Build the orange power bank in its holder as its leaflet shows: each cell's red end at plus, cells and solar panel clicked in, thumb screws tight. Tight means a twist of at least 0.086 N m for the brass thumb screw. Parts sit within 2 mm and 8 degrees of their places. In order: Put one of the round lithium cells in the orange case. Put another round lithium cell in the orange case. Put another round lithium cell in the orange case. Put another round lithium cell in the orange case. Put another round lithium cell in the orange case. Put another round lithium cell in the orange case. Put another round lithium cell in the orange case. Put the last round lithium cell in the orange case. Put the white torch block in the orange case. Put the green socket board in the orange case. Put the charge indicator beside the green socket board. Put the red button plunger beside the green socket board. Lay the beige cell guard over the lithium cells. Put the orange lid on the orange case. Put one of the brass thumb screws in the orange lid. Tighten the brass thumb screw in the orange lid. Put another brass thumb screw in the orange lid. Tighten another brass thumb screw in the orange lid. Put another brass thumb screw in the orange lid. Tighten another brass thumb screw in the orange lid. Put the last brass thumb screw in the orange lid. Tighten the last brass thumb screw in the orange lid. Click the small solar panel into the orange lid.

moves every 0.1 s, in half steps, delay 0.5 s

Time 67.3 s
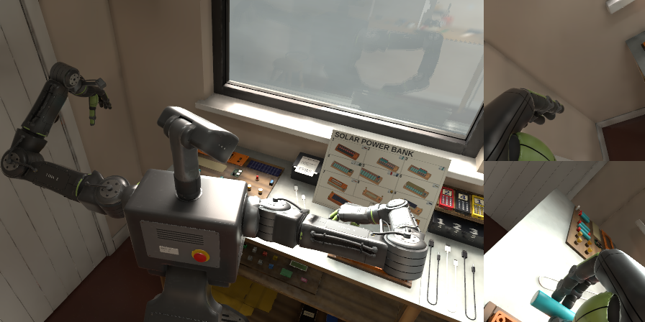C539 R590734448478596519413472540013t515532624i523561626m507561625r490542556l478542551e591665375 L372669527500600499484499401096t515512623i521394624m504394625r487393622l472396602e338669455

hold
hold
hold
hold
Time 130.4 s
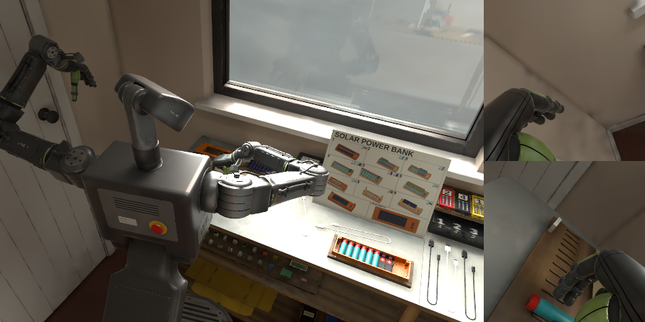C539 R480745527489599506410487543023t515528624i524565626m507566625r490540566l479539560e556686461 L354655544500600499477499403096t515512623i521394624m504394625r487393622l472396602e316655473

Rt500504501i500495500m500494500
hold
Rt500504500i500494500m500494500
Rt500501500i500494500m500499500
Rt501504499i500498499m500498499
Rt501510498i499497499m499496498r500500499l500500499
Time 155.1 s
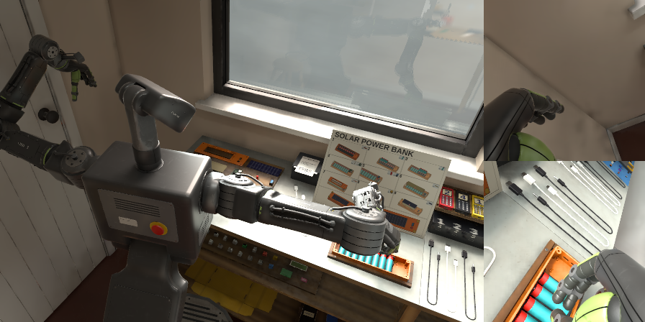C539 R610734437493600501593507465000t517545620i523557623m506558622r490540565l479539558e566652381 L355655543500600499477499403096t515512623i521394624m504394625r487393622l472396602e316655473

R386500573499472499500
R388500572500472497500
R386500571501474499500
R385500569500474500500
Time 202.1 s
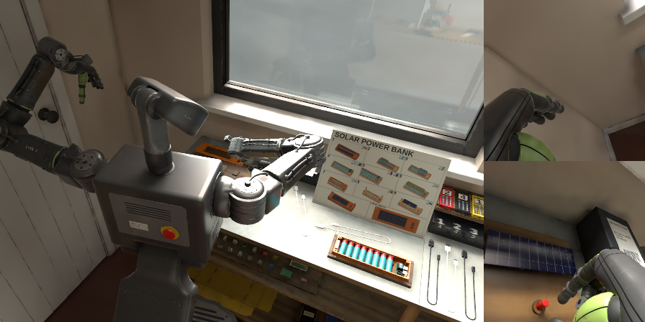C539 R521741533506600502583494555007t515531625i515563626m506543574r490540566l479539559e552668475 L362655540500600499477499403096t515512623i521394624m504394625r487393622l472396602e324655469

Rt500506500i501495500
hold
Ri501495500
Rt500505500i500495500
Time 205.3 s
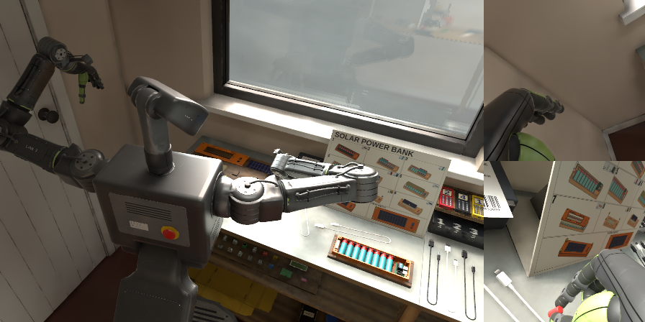C539 R568734486506600501598494518000t515537624i516556626m506545564r490542557l478541552e582662424 L363655540500600499477499403096t515512623i521394624m504394625r487393622l472396602e324654469

R587498409500522500500e469510403
R587498409500522500500e466512408
R587498409501522499500
R588498410500522497500
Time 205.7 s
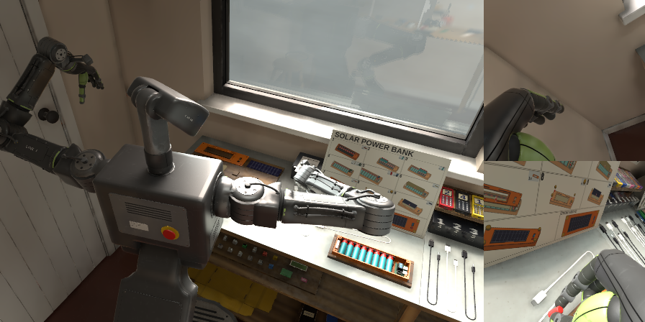C539 R587734467506600499600494502000t515537624i516556626m506545564r490542557l478541552e582663398 L363655540500600499477499403096t515512623i521394624m504394625r487393622l472396602e324654469

R587498411499520499500
R587500411500520500500
R578506417500520500500e480504469
R567514429499518499500e489506483
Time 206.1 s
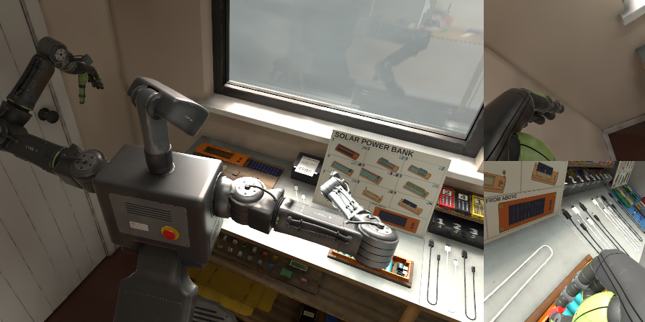C539 R606734447505600498599494485000t515537624i516556626m506545564r490542557l478541552e575665378 L363655539500600499477499403096t515512623i521394624m504394625r487393622l472396602e324654469

R549522450500512497500e497508497
R529524470500508497500
R513516487
hold
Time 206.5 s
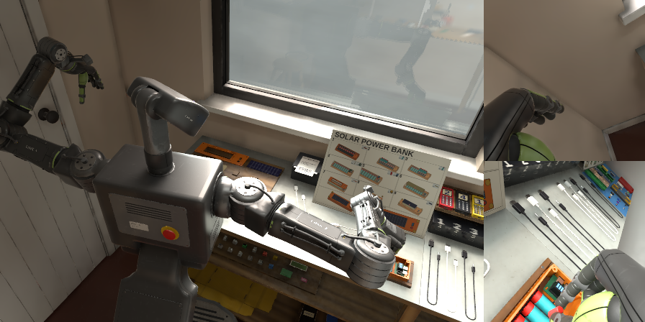C539 R624735428505600497595495471000t515537624i516556626m506545564r490542557l478541552e570665369 L363655539500600499477499403096t515512623i521394624m504394625r487393622l472396602e324654469

R499498501500500500500
hold
hold
hold
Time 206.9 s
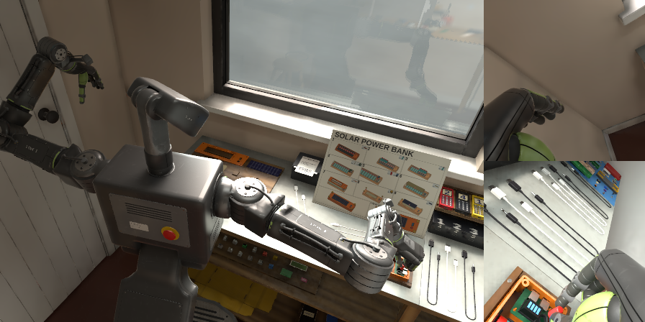C539 R632740420505600497593494464000t515537624i516556626m506545564r490542557l478541552e569666368 L363655539500600499477499403096t515512623i521394624m504394625r487393622l472396602e324654469

hold
R500498503
R500498506
hold
Rt502508498r499501500
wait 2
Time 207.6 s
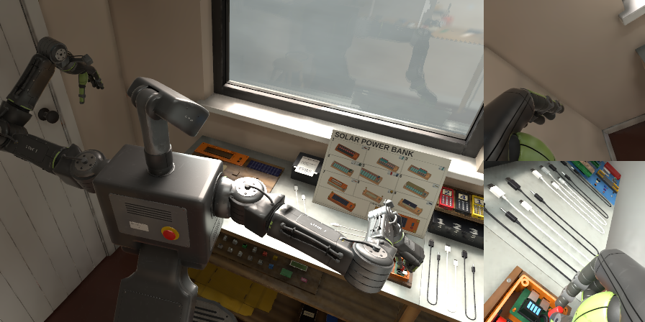C539 R632740420505600497593494464000t515537624i516556626m506545564r490542557l478541552e570666369 L363655539500600499477499403096t515512623i521394624m504394625r487393622l472396602e324654469

R496506501499500499500
R493514501497500497500
R493516501497500497500
R496514501
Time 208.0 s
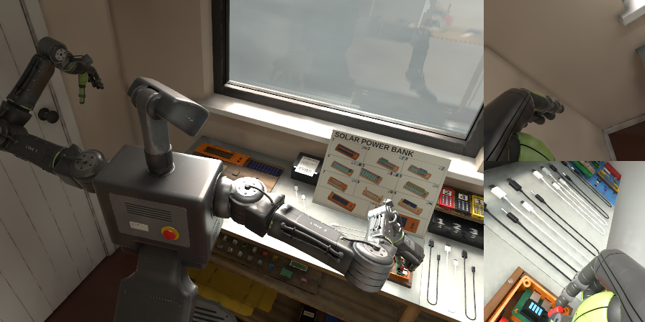C539 R632740420505600497593494464000t515537624i516556626m506545564r490542557l478541552e570666369 L363655539500600499477499403096t515512623i521394624m504394625r487393622l472396602e324654469

R499510501
R500510500
hold
hold
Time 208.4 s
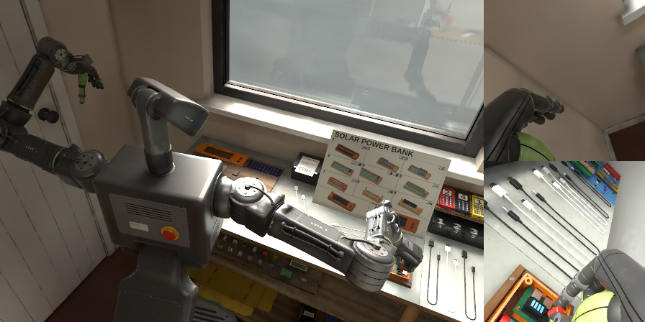C539 R631742420507600496593492464000t515537625i516556626m506545564r490542557l478541552e570666370 L363655539500600499477499403096t515512623i521394624m504394625r487393622l472396602e324654469

hold
Rt501504499i501496499
Rt500501500i500499500
Rt500498500i500502500
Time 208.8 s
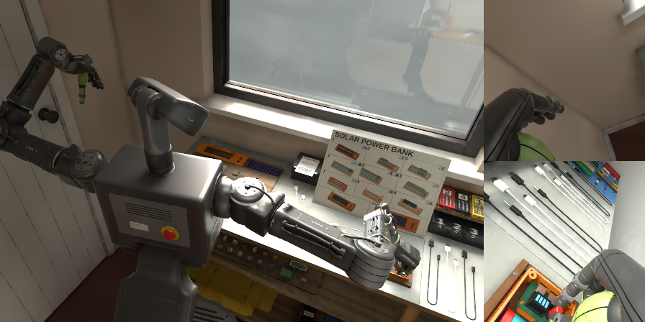C539 R631745420507600495593492464000t515537625i516556626m506545564r490542557l478541552e571666371 L363655539500600499477499403096t515512623i521394624m504394625r487393622l472396602e324654469

Rt500496500i499504500
Rt500494499i499506499m500500502r500500502l500500502
Rt500496500m500498504r500500503l500499504
Rt500498500i500502500m500499503r500498506
Rm500498505l501498504
R499492501m500498504
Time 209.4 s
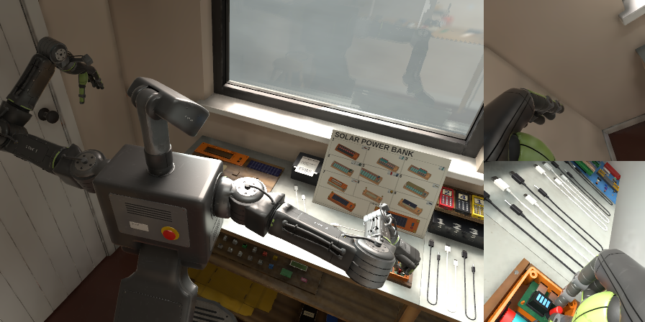C539 R631745420507600495593492464001t515535625i516558626m506545564r490542557l478541552e571666371 L363655539500600499477499403096t515512623i521394624m504394625r487393622l472396602e324654469

R499480501m500499504r500500502l501499503
R500472500r500500502
R500470500m500501502
R500478500r500500501
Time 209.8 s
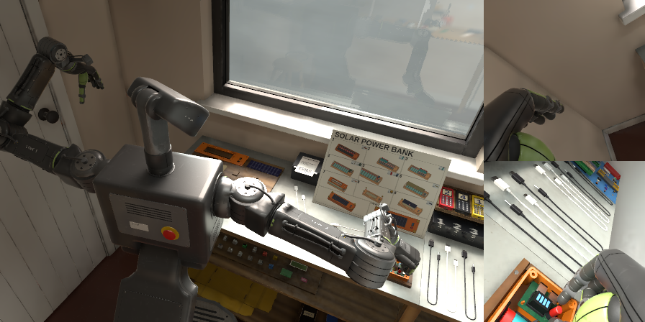C539 R631745420507600495593492464007t515531625i515563625m507543567r490541562l478540556e571666371 L363655539500600499477499403096t515512623i521394624m504394625r487393622l472396602e324654469

hold
Rm500501501
Rm500501501
R499498501
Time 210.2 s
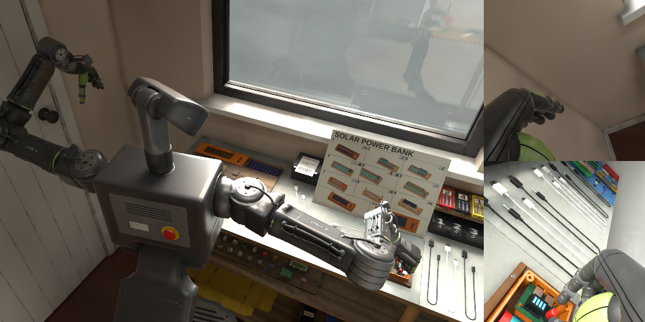C539 R631740420507600496593492464006t515531625i516562626m507542572r490540565l479539559e570665369 L363655539500600499477499403096t515512623i521394624m504394625r487393622l472396602e324654469

Rt500499500i499502500
Rt500490502i499513502
Rt500475502i499528502
Rt500464500i499536499
Rt500467497i500530496
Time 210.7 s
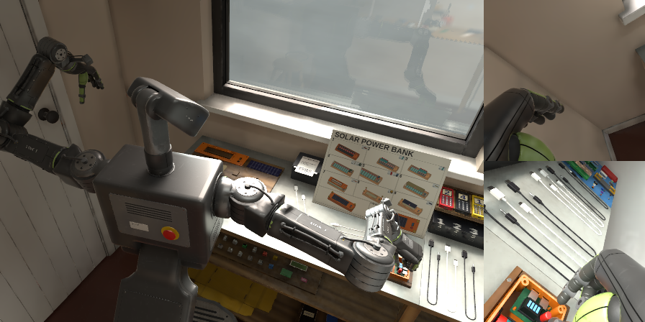C539 R631739420507600496593492464007t515531625i516562626m507543574r490541566l479539559e570665369 L363655539500600499477499403096t515512623i521394624m504394625r487393622l472396602e324654469

Rt500479496i501517496
hold
hold
hold
R489482511499498499500t500511501i500489501
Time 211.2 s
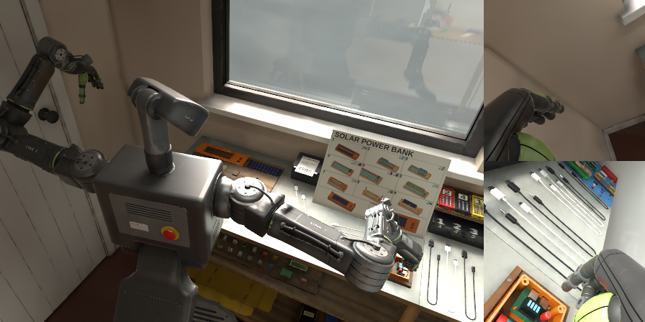C539 R631739420507600496593492464052t515502627i514595627m507544574r490541566l479539559e570665369 L363655539500600499477499403096t515512623i521394624m504394625r487393622l472396602e324654469

R472470526499492499500i500489502
R445476547500486500500t500513501i500487501
R420490567500480503500t500510496i500487490e506502508
R409498579500476503500t500511489i500488488e511506517
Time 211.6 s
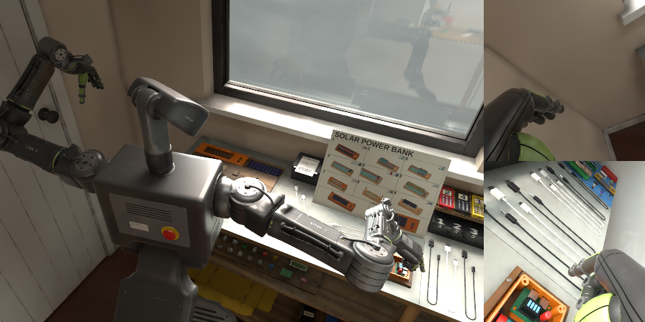C539 R631739420507600496593492464072t515488623i515606624m507544574r490541566l479539559e570665369 L363655539500600499477499403096t515512623i521394624m504394625r487393622l472396602e324654469

R402500583500474500500t501512487i500492490
R401500585500474500500t501513497i500493502m500500499r500500499l500500499
R401502585500474503500t500500498i500498495m499500500r500500501l501500500
R401500585500474503500t499503496i500498499r501500500
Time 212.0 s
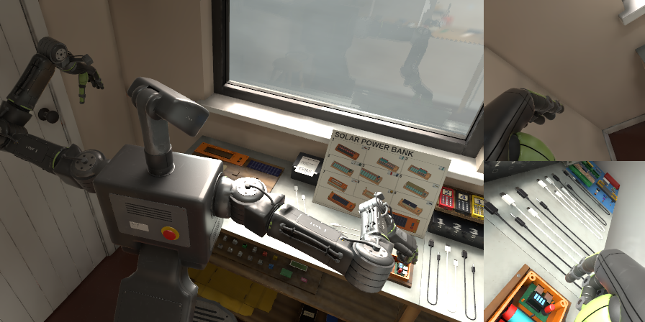C539 R622734427508600496595491471052t515501624i515592625m507544574r490541566l479539559e570665369 L363655539500600499477499403096t515512623i521394624m504394625r487393622l472396602e324655469

R399500583500474503500t500513491i502488494m500500498r500500498l500501499
R401500585500474503500t500499495i500501497m500500501r500499500l500500501
R402500583500474503500t501503501i501495497m500500499r500500499l500500499
R402500583500474503500t500491500i499508498m500500502r500500502l500500501
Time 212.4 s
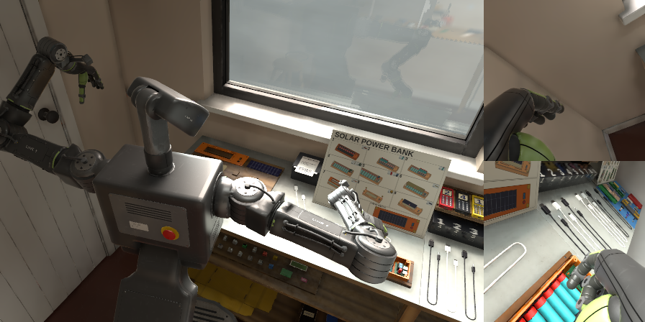C539 R601734445508600497599491490030t516516615i515579617m507544573r490541565l479539559e575664378 L363655539500600499477499403096t515512623i521394624m504394625r487393622l472396602e324654469

R399500583499474501500r500500501e511492631 Le501500501
R400500582499474501500e500490637
R403498582500474503500e484496630
R403498582500474503500e475498626
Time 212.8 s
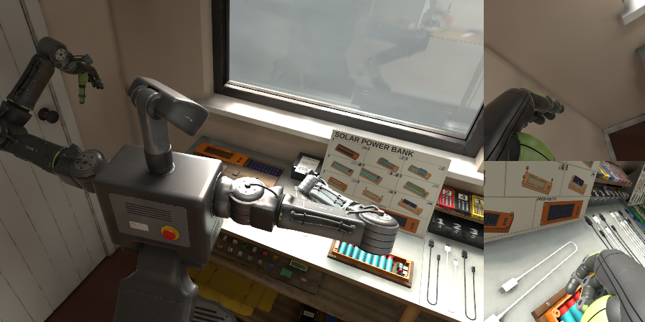C539 R579734464508600499599492510023t516520609i516574611m506543573r490540565l479539559e582663400 L363655539500600499477499403096t515512623i521394624m504394625r487393622l472396602e324654469

R402498580501474501500e463498623
R400498582501474501500e453504616
R402500580500474503500e447502605
R402498580500472503500
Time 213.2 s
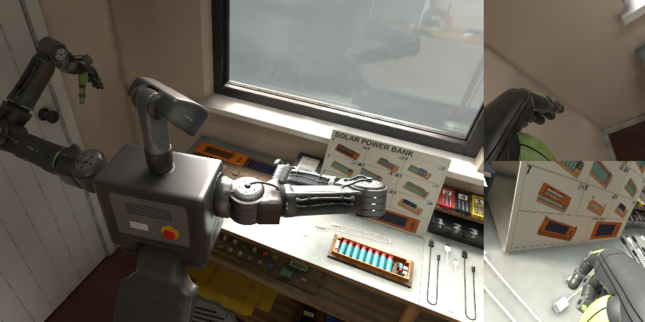C539 R558735482507600500595493529032t516514609i515579609m506543574r490540566l478539560e581662429 L363655540500600499477499403096t515512623i521394624m504394625r487393622l472396602e324655469

R403498582501472501500
R405498580500474500500e432504581
R402498580499474501500e424498577
R405496580500474503500e424500566
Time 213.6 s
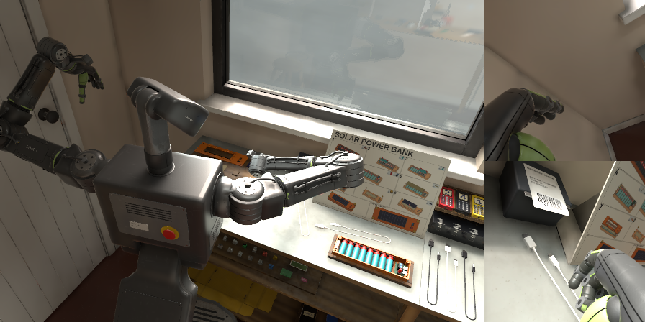C539 R536735500506600501588494547032t516514609i515579609m506544574r490540566l478539560e571662455 L362655540500600499477499403096t515512623i521394624m504394625r487393622l472396602e324655469

R402498580501474501500e423506559
R405498577501474501500e421506552
R406498579503474503500e418506546
R408504580501474501500
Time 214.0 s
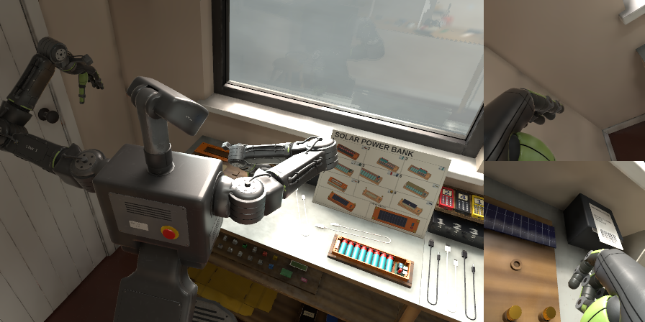C539 R514735518506600501577495564032t516514609i515579609m506544574r490540566l478539560e555663473 L362655540500600499477499403096t515512623i521394624m504394625r487393622l472396602e324655469

R413512574501476501500
R427526563501480501500
R443538550501484501500
R459540536503488503500e449528509
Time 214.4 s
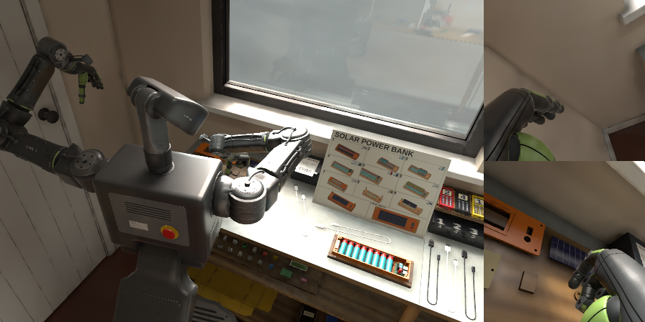C539 R492735536505600502563496578032t516514609i515579609m506544574r490540566l478539560e537664484 L362655540500600499477499403096t515512623i521394624m504394625r487393622l472396602e324655469

R475534523504492501500e460520506
R492520511503496500500
hold
hold
